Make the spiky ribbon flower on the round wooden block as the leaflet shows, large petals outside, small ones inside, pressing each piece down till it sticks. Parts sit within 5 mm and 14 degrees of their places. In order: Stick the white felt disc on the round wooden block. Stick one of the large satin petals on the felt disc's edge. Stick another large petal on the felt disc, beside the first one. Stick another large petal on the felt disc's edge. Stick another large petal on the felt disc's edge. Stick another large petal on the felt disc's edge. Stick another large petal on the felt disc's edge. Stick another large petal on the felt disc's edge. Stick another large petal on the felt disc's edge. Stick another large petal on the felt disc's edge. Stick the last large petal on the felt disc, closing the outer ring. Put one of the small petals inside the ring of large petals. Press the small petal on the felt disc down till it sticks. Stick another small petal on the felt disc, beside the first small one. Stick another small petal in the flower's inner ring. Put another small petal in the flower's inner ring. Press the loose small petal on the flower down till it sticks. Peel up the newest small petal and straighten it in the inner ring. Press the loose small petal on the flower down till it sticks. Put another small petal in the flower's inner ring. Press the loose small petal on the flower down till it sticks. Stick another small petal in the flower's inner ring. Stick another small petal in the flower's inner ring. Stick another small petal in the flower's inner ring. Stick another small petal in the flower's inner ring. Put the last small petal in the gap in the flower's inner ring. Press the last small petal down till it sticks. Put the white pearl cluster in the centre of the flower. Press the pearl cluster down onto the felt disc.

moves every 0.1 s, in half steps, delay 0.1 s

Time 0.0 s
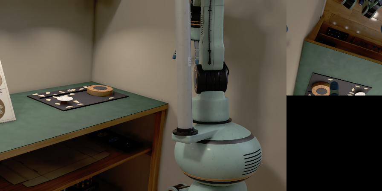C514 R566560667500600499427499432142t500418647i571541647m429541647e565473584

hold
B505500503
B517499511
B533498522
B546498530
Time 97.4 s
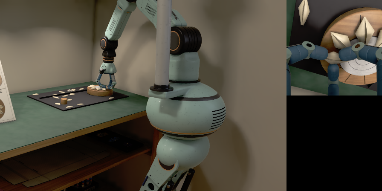C514 R463619721503600499430504571021t500480632i514508631m482508632e495488681

hold
Ri502501501
Ri503502502
hold
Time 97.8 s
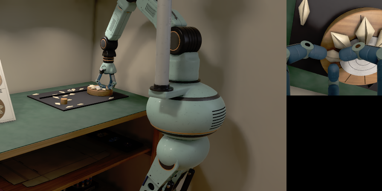C514 R463620721504600498430504571022t500479632i515508631m482509632e495488682

hold
R503494500t500499500i505503503m499501500
R503488503500504497500i506503503
R504488510497518491500i505502501
R507496516496528484500t500499500i501501499m499501500
R505504514497520489500
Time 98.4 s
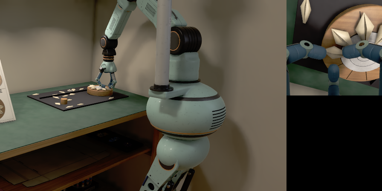C514 R464618723508600497437507577028t500478632i520511633m481510632e494489682

R501508504i499500500
R500508500
R500506500
R500504500
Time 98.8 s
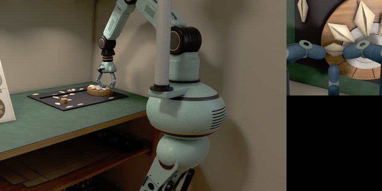C514 R464619724511599496442510581028t500478632i519511632m481510632e494491683

Rm500501501
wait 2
R501494499
R501486499t500499501i501501502m499500500
R493480493500502500500i501501501
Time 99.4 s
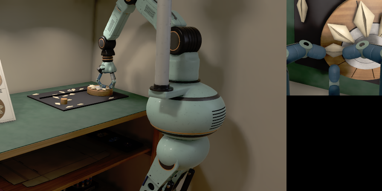C514 R464618724511599496442510581029t500478632i519511633m481511633e494490682

R484480480500506500500i501500500
R468482461503518500500i500500499
R453486442504532502500
R440494425504542502500
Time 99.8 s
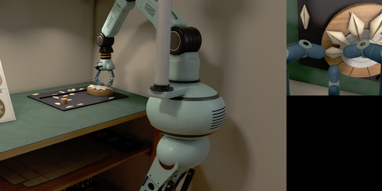C514 R459614718510599496450508586030t500477633i520512633m480511633e491486677

R430498415506548503500
R427502409506552503500
R427502409504552504500
R427506409504552504500
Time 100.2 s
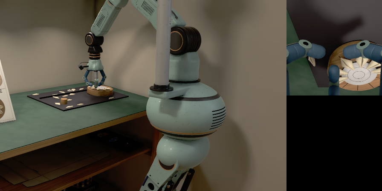C514 R444614699508600498484503599030t500477633i520511632m480511633e484485666

R427508409503554503500
R427512409501554504500
R427512409503556506500
R429512413503556506500
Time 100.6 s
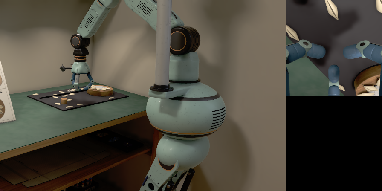C514 R428616679505600498525500597030t500477633i520511632m480511633e475487655

R431516413503558506500
R438518423503556506500
R448518434501552504500
R466518455500542506500
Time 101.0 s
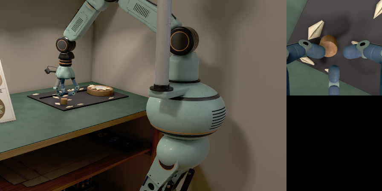C514 R414619662501600500562499578030t500477633i520511632m480511633e468492645

R482514476498532504500
R492508491500518503500
hold
hold
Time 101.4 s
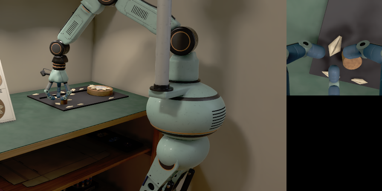C514 R410622657499600501576500565030t500477633i520511632m480511633e467494644

hold
R501512501500498500500
R503524503500496500500
R501528501
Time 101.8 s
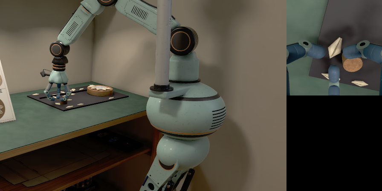C514 R410624657499600501576500566030t500477633i520511632m480511633e466496644

R500524500
R500518500
R500514500
hold
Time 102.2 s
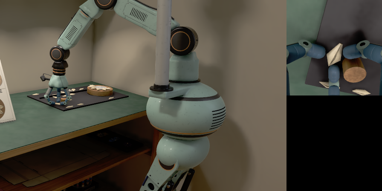C514 R410628657499600501575500566030t500477633i520511632m480511632e465499644

hold
R500504500
Rt500505499i496497500m504498500
R500506500t500505500
Ri496498500
Rt500503500i496498500m504498501
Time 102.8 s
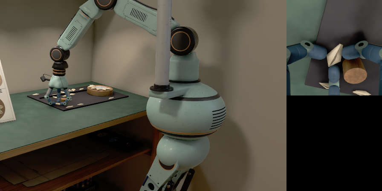C514 R410629657499600501575500566024t500481632i517509632m482510632e465499644

R500504500t500503500i496498500
Rt500503500i500500501m500500501
Rt500500499i498499498m502499499
Rt500501498i496498497m504498498
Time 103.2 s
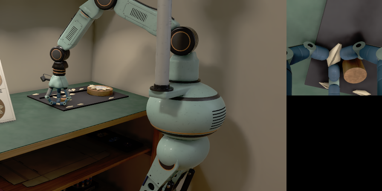C514 R410628657499600501575500566021t500483633i516509633m482510632e465499644

hold
Rt500502499
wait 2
R500494500
R500484500
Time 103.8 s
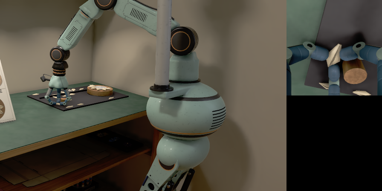C514 R411629657499600501575500566020t500482632i515509632m484509632e465499644

R500470503
R503458506500498500500
R508440520500488500500
R516432537500476500500
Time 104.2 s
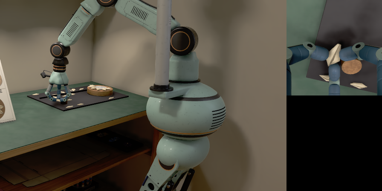C514 R411621658499600501574500567020t500482632i514509632m484510632e468492645

R527438557501454499500
R534452570501434499500
R535468577501426499500
R533478581503424497500
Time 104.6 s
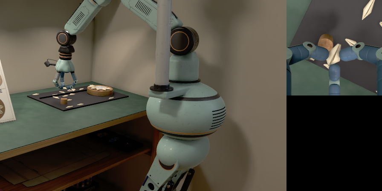C514 R417609671498600501543500590019t500482632i514509632m484510632e476484651

R536488582503422497500
R536494582504422499500i498497499m502497498
R536500582504422499500
R536504582503420497500
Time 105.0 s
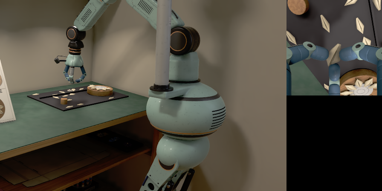C514 R424606689498600502486498599019t500482632i514508632m484509632e481483660

R535508580503422497500
R535508580504422499500
R535510577504420499500
R535512577504420499500
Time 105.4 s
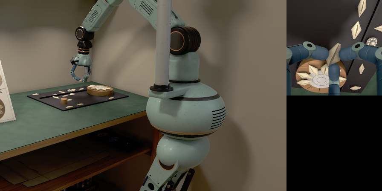C514 R432608707498600502433497574019t500482632i514508632m484509632e485486669

R533516576503420497500
R532516574503420497500
R532518572504418499500
R529516566504418499500
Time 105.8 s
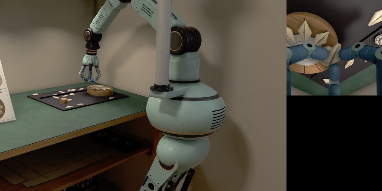C514 R439611721498600502404498529019t500482632i514508632m484509632e487490676

R525514556506420497500
R521514546506428497500
R513508529503444497500
R507504516501460499500
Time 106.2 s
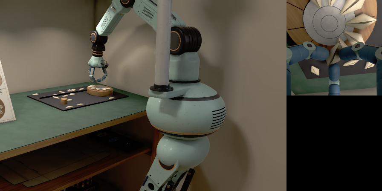C514 R445614735497600503406499467019t500482632i514508632m484509632e491496683

R503502506503480500500
hold
hold
hold
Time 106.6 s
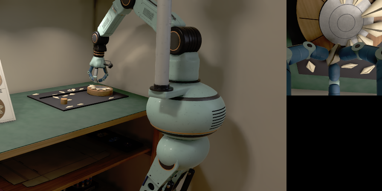C514 R445615736497600504411499454019t500482632i514508632m484509632e491496683

R497510500500504500500t500504498m503496498
R497520500500506500500
R500522500500504500500
R500516500500502500500
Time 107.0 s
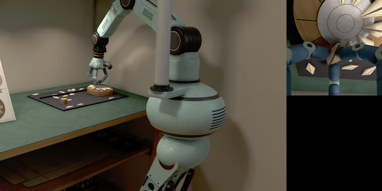C514 R445617736497600504410499457019t500482632i514508632m484509632e490498684

R500512500
R500508500t500503499i498498499m502497499
Rt500501500i499499500m501499500
Rt500499500i501501500m499501500
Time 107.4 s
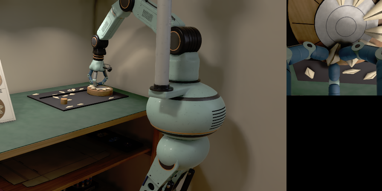C514 R445620736497600504410499457019t500482632i514508632m484509632e490499685

Rt500498500i502501500m498501500
hold
Rm499500500
hold
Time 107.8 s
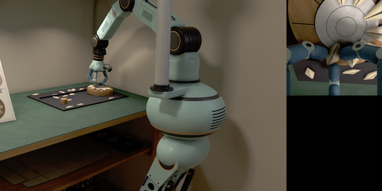C514 R445620736497600504410499457022t500480633i515509632m482510632e490499685

hold
R499492501t500498500i503502501m499501500
R501486504500498500500
R511488509508482503500i503502500
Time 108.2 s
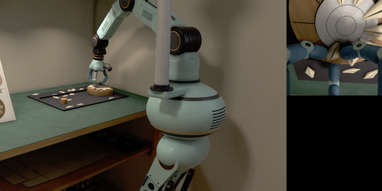C514 R445618736497600504410499457026t500479632i517510633m482510632e490499684

R520496512514468506500
R515502507510476504500
R506506503504492502500
R500510500
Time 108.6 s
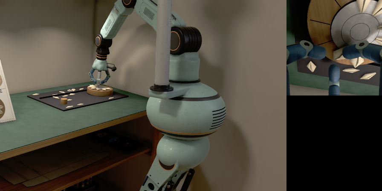C514 R448618738493599510418500443028t500478632i519511632m481511632e492495684

R499508499
R500504500
R500502500
hold
Ri500500501
hold
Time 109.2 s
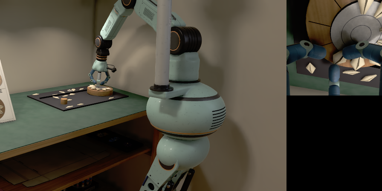C514 R448619738493599510418500443027t500478632i519511631m481511632e492496684

R500502500i501501501
R500504500
Ri501501502
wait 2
R499494501i502501502
R499484501t500499500i503502502m499501500
R493476498500496500500i502501501
R482474495500492497500i500500499
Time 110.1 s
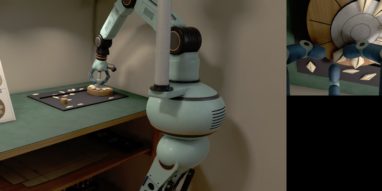C514 R447617738493599510418500443029t500478632i520512633m481511632e492494684

R455480490500478494500
R430488487497462491500
R410500481495448489500
R400510479493442487500
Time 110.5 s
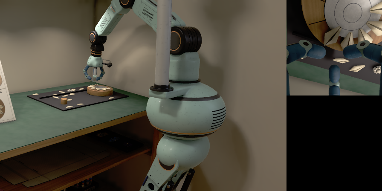C514 R436613735496600507432503427030t500477632i520512632m480511632e486501681

R403514479495442489500
R418516484495446491500
R445512489494458494500
R469508494496470496500
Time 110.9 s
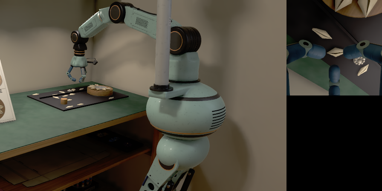C514 R417616731503600502468503405030t500477632i520512632m480512632e476521679

R487502498
R496502498500496500500
hold
hold
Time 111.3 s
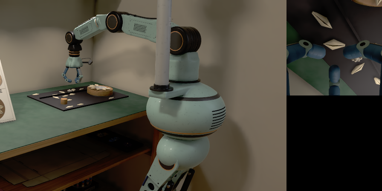C514 R415617730504600501478502403030t500477632i520512632m480512632e476525679

R499532501500502500500
R499560501500504500500
R499556501
R499532501
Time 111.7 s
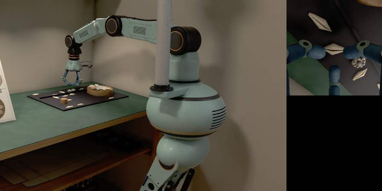C514 R414625731505600501476502403030t500477632i520512632m480512632e475534679

R500518500
R500512500
hold
hold
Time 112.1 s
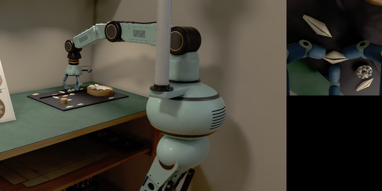C514 R414628731504600501476502403030t500477632i520512632m480512632e475536679

R500504500
R500506500t500505500i496498500m504497500
hold
Rt500505500i497498501m504498500
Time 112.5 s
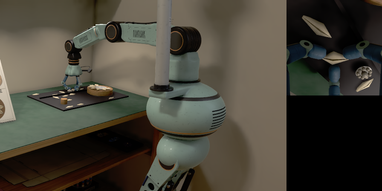C514 R414628730505600501476502403024t500481632i519511632m483510633e475537679

Rt500504500i496498500m504498500
Rt500498500m499500500
Ri495497500m499500500
hold
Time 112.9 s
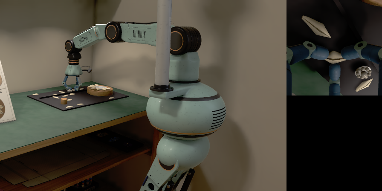C514 R414628730505600501476502403022t500481633i516509632m484509633e475537679

Rt500501500i500500499m501499500
Rt500504498i499499498m504497498
hold
hold
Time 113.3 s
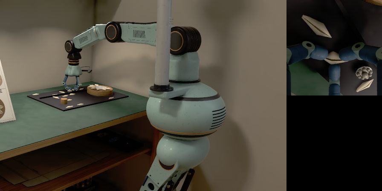C514 R414629731504600501476502403019t500481632i514508631m485509632e475537679

Rt500503499
hold
hold
R501494501
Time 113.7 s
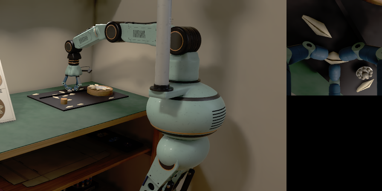C514 R414629731504600501476502403019t500482632i514508631m485509632e475537679

R501484501
R506472500i499500500m502498499
R516464499500506500500t500502498i499501500
R535458499500524500500
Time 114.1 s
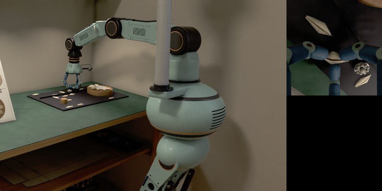C514 R416623731504600501474502403019t500482633i515508631m485509632e476528679

R559458499501544501500t500502499
R581460498501560501500
R592468495501570501500t500502499i499500500m503498499
R596476497501574499500
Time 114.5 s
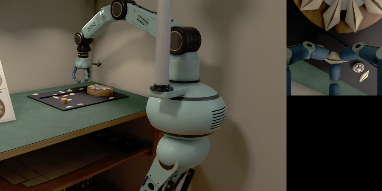C514 R432615730503600501437503423019t500482633i515508632m485509632e483504680

R598482498501574499500t500503498i498500499m503498498
R599488497501578499500
R593494497503578500500m503497498
R584502498503574500500
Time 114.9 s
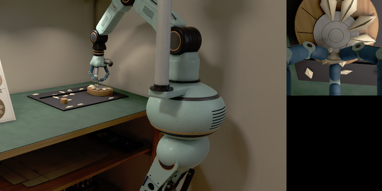C514 R453612730503600502405504470019t500482632i515509632m485510632e493490681

R569506497500568500500
R545508498500554500500
R524510499500536500500
R508508500501518499500
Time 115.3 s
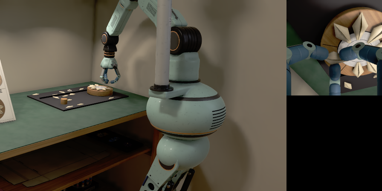C514 R464614729503600501401503511019t500482632i514509632m485510632e497487683

Rt500502499i499500500m503498499
Rm502498499
hold
R499502499t500503498i497499498m504497497
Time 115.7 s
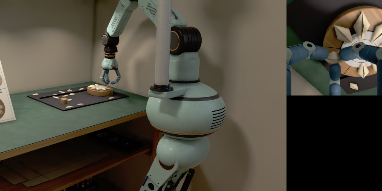C514 R464614729504600502401504514019t500482632i515509632m485510632e497487683

R497512497
R497522497
R499522499m504497498
R500516500i497500499
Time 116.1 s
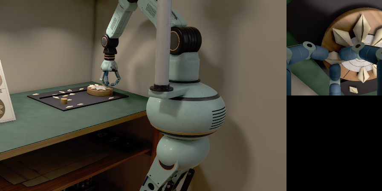C514 R464617729504600501401504513019t500482632i515508632m486510631e496489683

R500512500
R500508500t500502499i498500499m503498499
R500504500t500501500i499500500m501499500
Rt500499500i501500500m499500500
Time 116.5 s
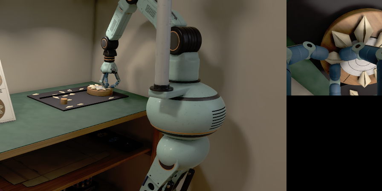C514 R464619729504600501401504513019t500482633i514509632m485510632e495490684

Rt500498500i502501500m498501500
hold
hold
Rt500499500i503501501
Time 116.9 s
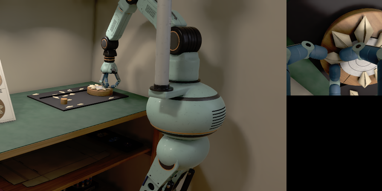C514 R464620729504600501401504513022t500480633i515509631m484511632e496490684

hold
hold
R500492500t500498500i505502502m499501500
R500486503500504500500
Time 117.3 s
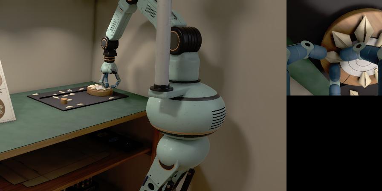C514 R464619729504600501401504513024t500479633i517510631m483511632e496490684

R497488511504518493500
R495496518506530486500i501501500m499500500
R497502514503522489500m499500500
R498506507m499500500
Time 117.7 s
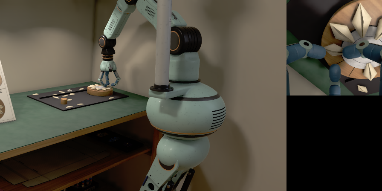C514 R463618732511599503405510528028t500477633i519511632m482511632e494492684

R500508500m499500500
R501508499
R500506500
hold
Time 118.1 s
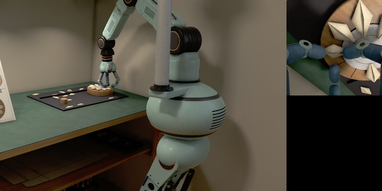C514 R463619732512599503405510529029t500477633i519511632m481511632e494493684

Ri500500501
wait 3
R500504500i500501502
hold
hold
Ri501501502
hold
R501502501
R501494501
R501484501i502502502m499500500
R498474504500502500500
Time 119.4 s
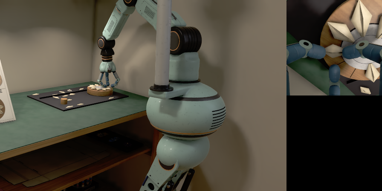C514 R463618732512599503405510529029t500477633i520511633m481511632e494492684

R491470508501506501500i500500499
R483472519503526503500
R472478529504548504500
R462488541507566507500
